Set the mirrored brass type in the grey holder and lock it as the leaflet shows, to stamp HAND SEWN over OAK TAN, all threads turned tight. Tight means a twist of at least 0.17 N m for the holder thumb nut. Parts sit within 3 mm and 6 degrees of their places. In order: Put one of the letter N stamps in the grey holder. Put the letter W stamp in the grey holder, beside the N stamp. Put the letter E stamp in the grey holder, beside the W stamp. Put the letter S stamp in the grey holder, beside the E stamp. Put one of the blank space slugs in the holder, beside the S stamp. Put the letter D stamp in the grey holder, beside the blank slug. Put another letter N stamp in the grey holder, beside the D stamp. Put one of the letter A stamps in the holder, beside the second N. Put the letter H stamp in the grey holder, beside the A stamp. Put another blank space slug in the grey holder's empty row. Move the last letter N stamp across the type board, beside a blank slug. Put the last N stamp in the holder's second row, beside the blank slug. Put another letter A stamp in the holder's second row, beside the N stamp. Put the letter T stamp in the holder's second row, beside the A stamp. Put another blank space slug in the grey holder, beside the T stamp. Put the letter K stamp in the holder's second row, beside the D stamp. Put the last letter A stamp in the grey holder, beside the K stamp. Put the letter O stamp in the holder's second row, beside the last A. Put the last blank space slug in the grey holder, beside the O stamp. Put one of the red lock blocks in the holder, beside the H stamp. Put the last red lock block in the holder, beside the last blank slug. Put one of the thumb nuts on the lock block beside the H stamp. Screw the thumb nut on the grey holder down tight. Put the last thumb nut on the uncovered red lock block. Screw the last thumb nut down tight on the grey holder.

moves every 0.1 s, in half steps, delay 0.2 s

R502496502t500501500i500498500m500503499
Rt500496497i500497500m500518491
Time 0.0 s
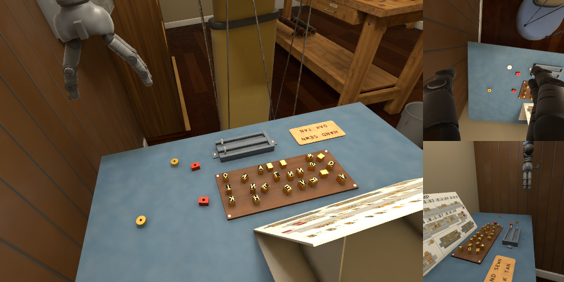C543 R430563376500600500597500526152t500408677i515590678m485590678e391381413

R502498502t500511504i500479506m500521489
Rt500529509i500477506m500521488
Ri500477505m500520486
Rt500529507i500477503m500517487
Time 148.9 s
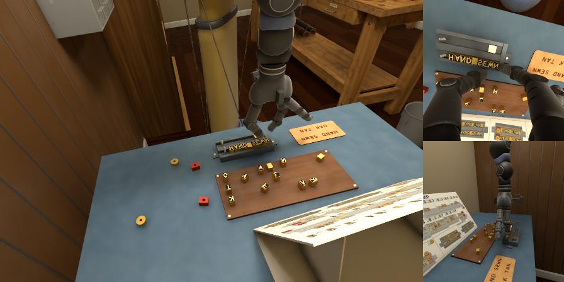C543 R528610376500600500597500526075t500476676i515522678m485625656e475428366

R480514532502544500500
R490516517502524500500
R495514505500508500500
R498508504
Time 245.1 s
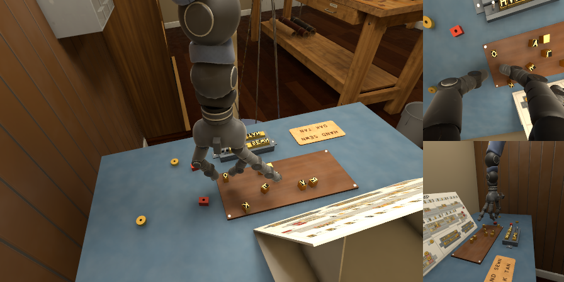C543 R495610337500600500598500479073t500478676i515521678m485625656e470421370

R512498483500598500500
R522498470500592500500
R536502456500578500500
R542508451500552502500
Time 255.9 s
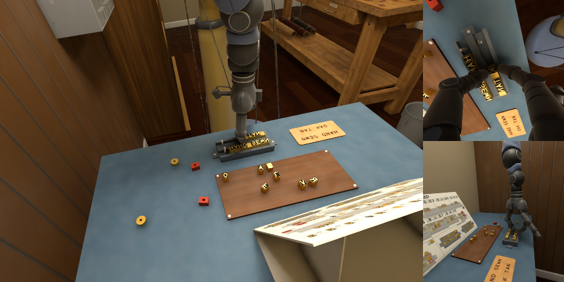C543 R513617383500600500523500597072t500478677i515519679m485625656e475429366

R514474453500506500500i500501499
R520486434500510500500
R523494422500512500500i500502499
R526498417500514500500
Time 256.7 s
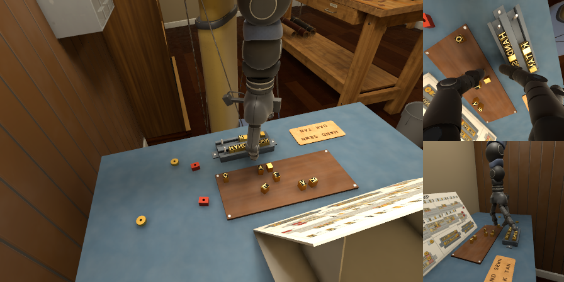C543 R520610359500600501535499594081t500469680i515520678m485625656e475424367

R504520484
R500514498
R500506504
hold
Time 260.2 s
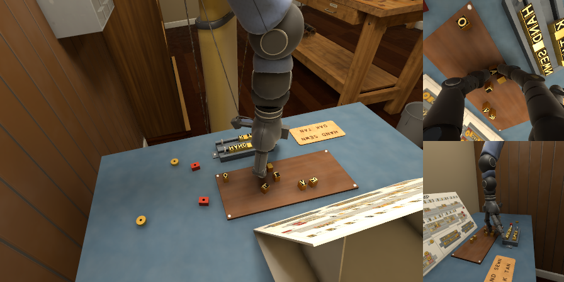C543 R523622350500600500540500592066t500482677i515517679m485625656e475437364

Rt500507497i500491497
Rt500508496i500489496
Ri500488495
Ri500487494
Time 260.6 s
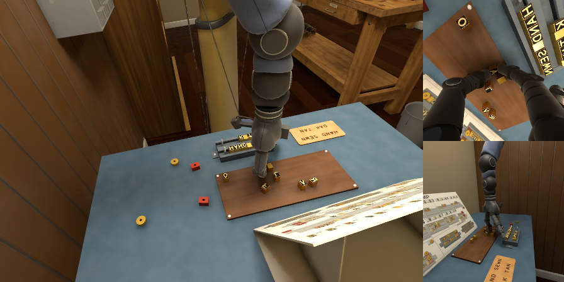C543 R523622350500600500540500592065t500484677i515516679m485625656e475437364

hold
hold
R498494502
R496490500500504500500
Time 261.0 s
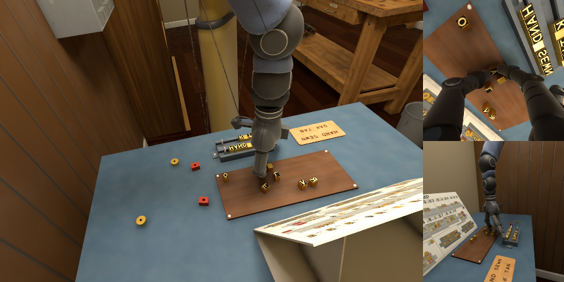C543 R523622350500600500540500592064t500484676i515515678m485625656e475437364

R495490491500510500500
R492492483500518500500
R485494472500530500500
R482496464500538500500
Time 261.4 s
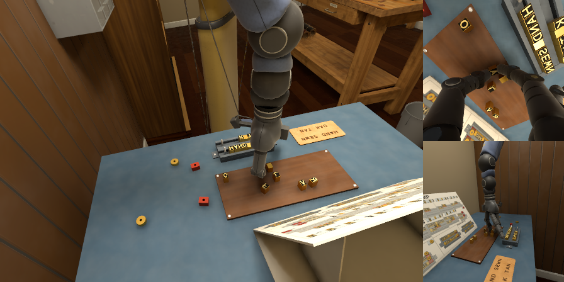C543 R522621349500600500544500590064t500484676i515516678m485625656e475436364

R484498466500534500500
R487502474500526500500
R493502489498514500500
R498502500
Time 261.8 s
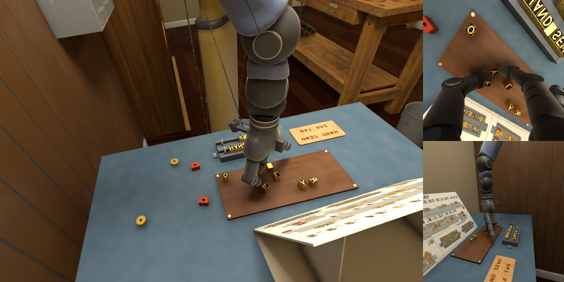C543 R519621341500600501565499576064t500484676i515516678m485625656e474436364

hold
hold
hold
Rt500493500i500507500
Rt500489500i500511500
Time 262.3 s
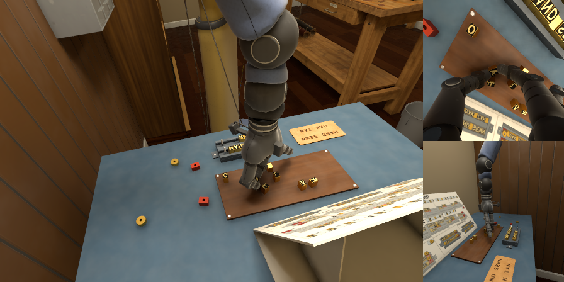C543 R519622340500600500568500573064t500484676i515516678m485625656e474437364

Rt500487500i500512500
Rt500495500i500506500
Rt500502500i500498500
Rt500506500i500495500
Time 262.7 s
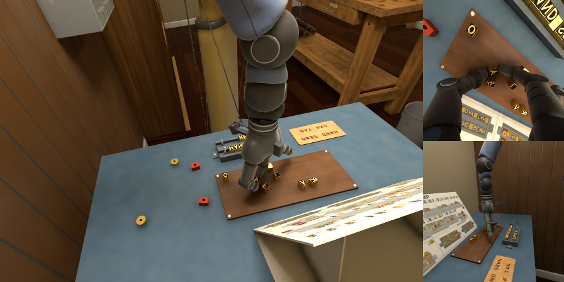C543 R519622340500600500568500573078t500474676i515524678m485625656e474437364

Ri500495500
hold
hold
hold
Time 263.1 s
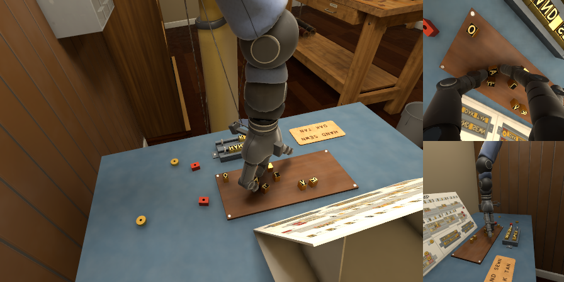C543 R519622340500600500568500573074t500477676i515522678m485625656e474437364

R500482504
R498468504500498500500
R498460502500484500500
R498460502500466500500
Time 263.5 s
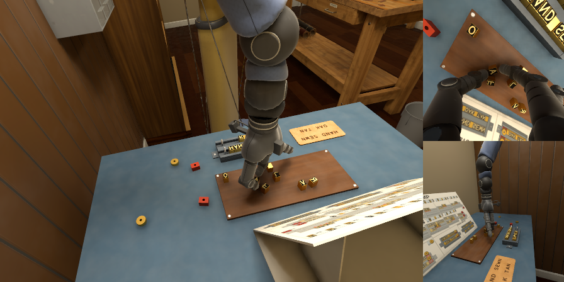C543 R519620341500600500568500573073t500478676i515521678m485625656e474436365

R498470504500444500500
R497484506500426500500
R498492504500414500500
R498494504500408500500
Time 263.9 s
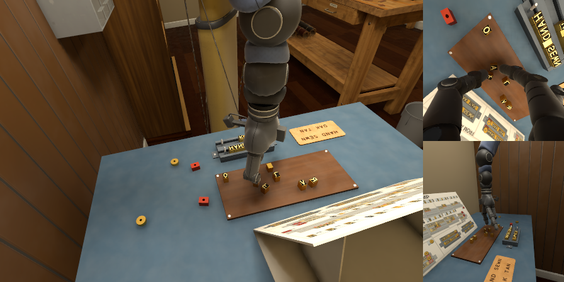C543 R518613341500600500541500591073t500478676i515521678m485625656e475428366

R495494505500404500500
R495494507500404500500
R495496507500406498500
R497496506500406498500
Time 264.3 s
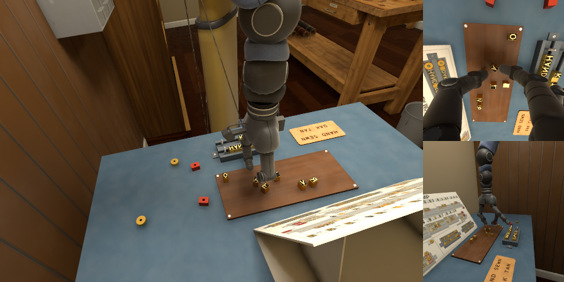C543 R518612341499600500472500596073t500478676i515521678m485625656e478426365

R497496506500404500500
R495498505500406500500
R495498505500406498500
R497496506498406498500
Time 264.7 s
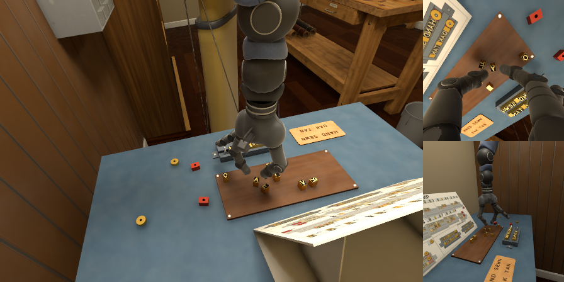C543 R517612342499600500415499553073t500478676i515521678m485625656e482424365

R495496505498404498500
R495498505500406500500
R495500505500412500500
R497500506500420500500
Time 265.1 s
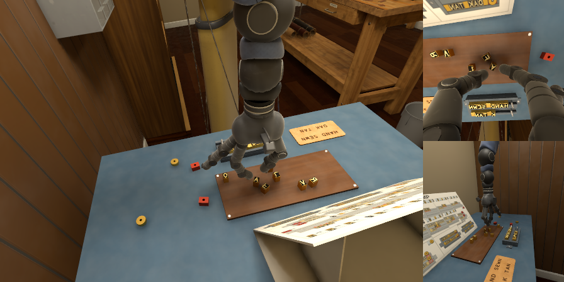C543 R516612343500600500401500484073t500478676i515521678m485625656e486422364

R498502504500434500500
R498506504500450500500
R498510504500472498500
R500510504500488498500
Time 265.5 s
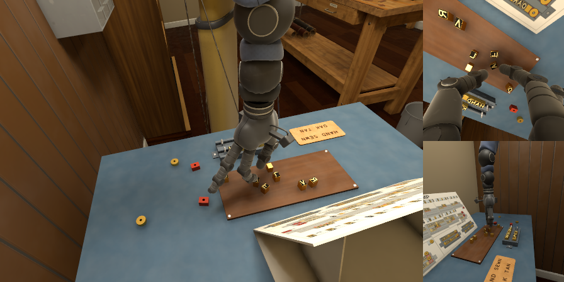C543 R516614343499600500425500434073t500478676i515521678m485625656e490421363

R498506504
hold
R500498502
hold
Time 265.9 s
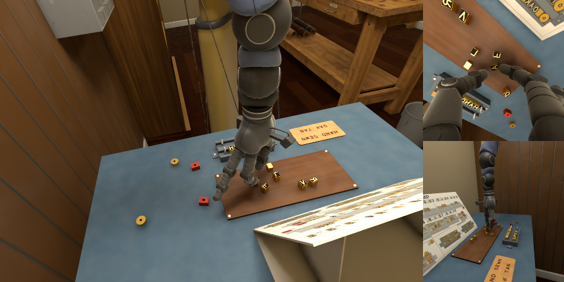C543 R516616343500600501432500427073t500478676i515521678m485625656e491423362

hold
hold
R498504502
R500510500498502500500
R500516500
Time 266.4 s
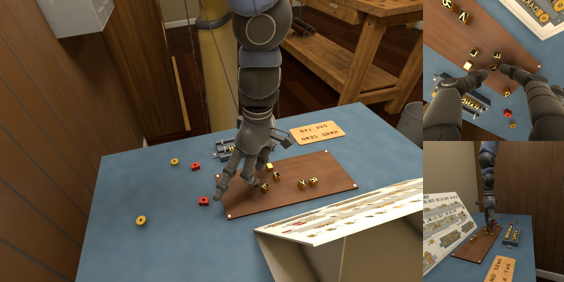C543 R516616343500600501432500427073t500478676i515521678m485625656e490423362

R498518500
R498514502500500500500
R500508502
R500504502
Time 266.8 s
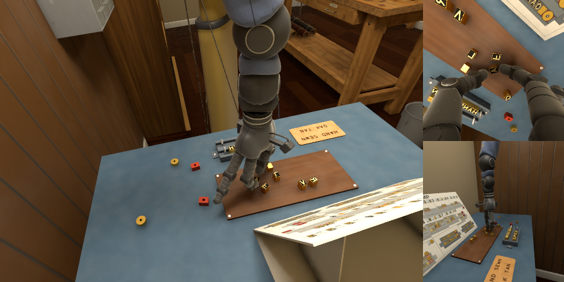C543 R516620343500600500431500428073t500478676i515521678m485625656e489427361

hold
hold
hold
Rt500506500i500494500
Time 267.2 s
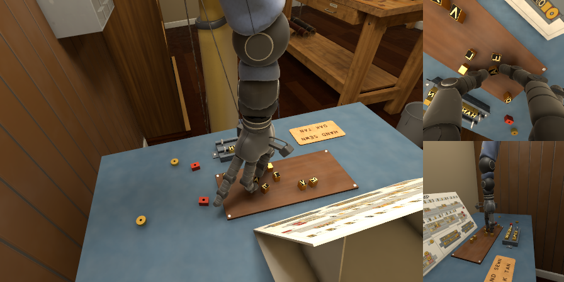C543 R516622343500600500431500428073t500478676i515521678m485625656e488429361

hold
hold
Rt500503500i500497500
Rt500505500i500495499
Rt500506500i500493499
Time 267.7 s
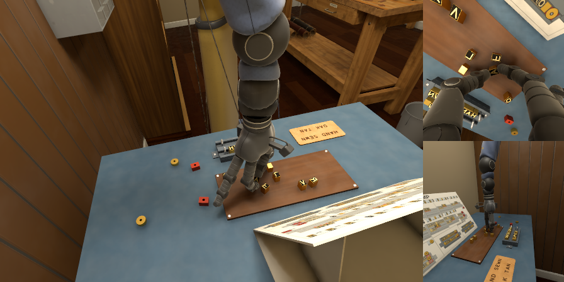C543 R516622343500600500431500428067t500482677i515517679m485625656e488429361

R500498502t500507499i500491498
Rt500507498i500489497
Rt500507497i500488496
Rt500507495i500486494
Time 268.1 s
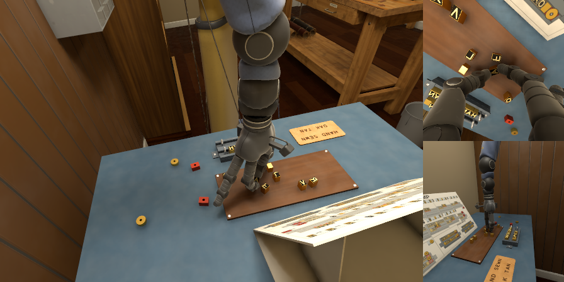C543 R516621343500600500431500428065t500484678i515517679m485625656e488429361

hold
hold
R500484504
R500466504
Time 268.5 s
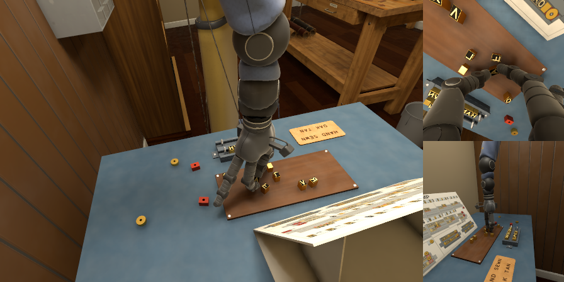C543 R516622343500600500431500428064t500483676i515515679m485625656e488430361

R500448504500502500500
R497442508500510500500
R495448522500538500500
R492466537500568500500
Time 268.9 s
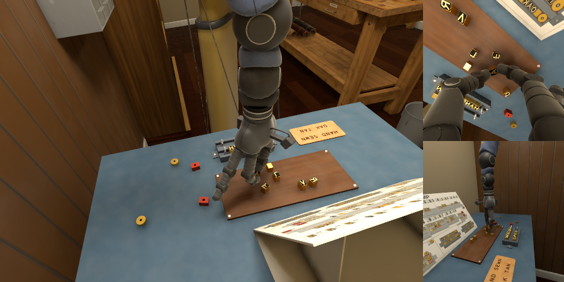C543 R516614343500600500430500429064t500483676i515515678m485625656e490423362

R488480547500586500500
R488488549502594500500
R488494549502596500500
R490496551500596500500
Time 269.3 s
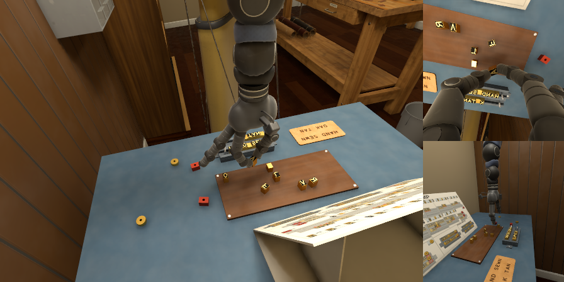C543 R514608351500600500403500474064t500483676i515515678m485625656e489415365

R492496553500596500500
R490496551502596500500
R488496551502598502500
R490498551500596502500
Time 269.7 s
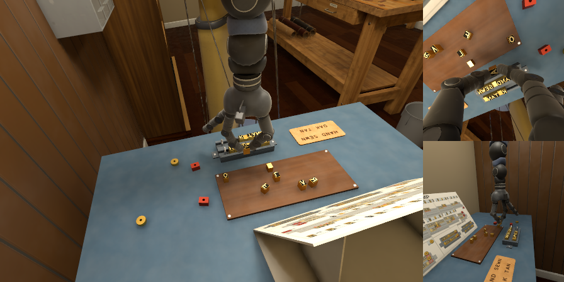C543 R512607362500600500411500545064t500483676i515515678m485625656e484415367

R490498551500596500500
R488500553500596500500
R490502547500588500500
R491506541500578500500
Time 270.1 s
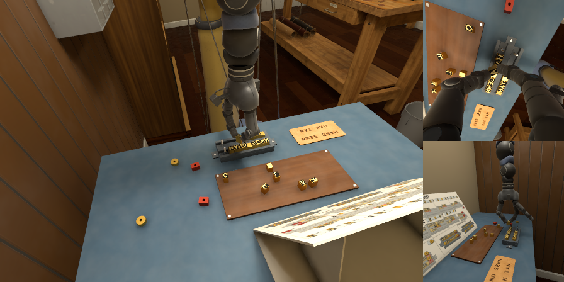C543 R510608372500600500465500594064t500483676i515515678m485625656e480415368

R494512536502564500500
R495520526502546500500
R494520513500524502500
R497514506
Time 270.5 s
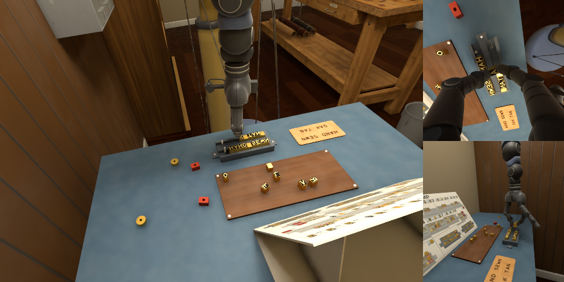C543 R509610380500600500518500598064t500483676i515515678m485625656e477418368

R500506504500502500500
R500500502
hold
hold
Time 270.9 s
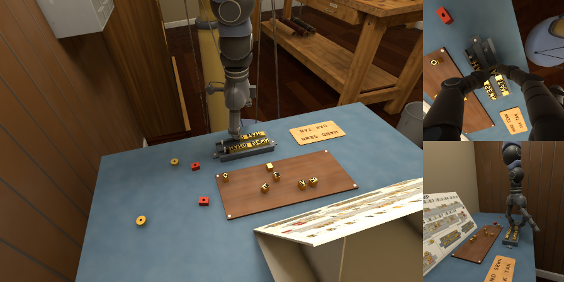C543 R508613381500600500526500597064t500483676i515515678m485625656e476423367

hold
R500508504500496500500
R501520506
R501520506500498500500
R500514504
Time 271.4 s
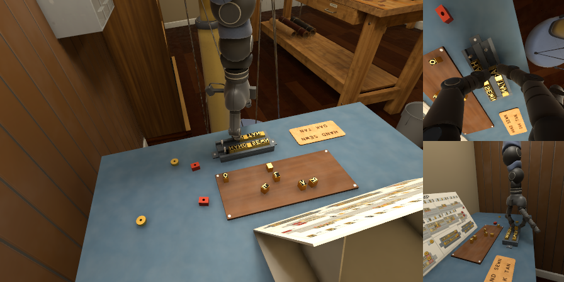C543 R508615381500600500524500597064t500483676i515515678m485625656e476424367

R500506502
R500502502498500500500
R502502502
R502504502
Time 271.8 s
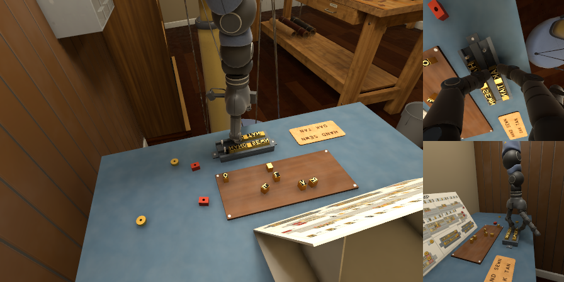C543 R509618382500600500523500597064t500483676i515515678m485625656e476428366

R502502502
R502502502t500501501i500499500
Rt500501502i500499499
Rt500502502i500498498
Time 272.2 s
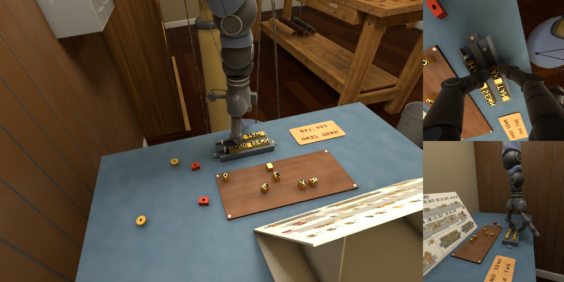C543 R509619382500600500523500597064t500483676i515515678m485625656e476429365

Rt500502502i500495497
Ri500492496
Rt500491500i500496497
Rt500486499i500498498
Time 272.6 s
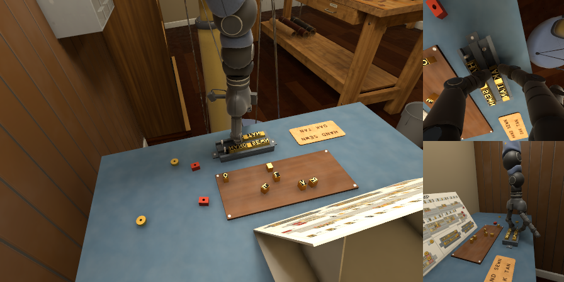C543 R509619382500600500524500597064t500484678i515518678m485625656e476429365

Rt500490497i500501499
R500500500t500488497i500504501
Rt500484500i500507502
Rt500482503i500503502
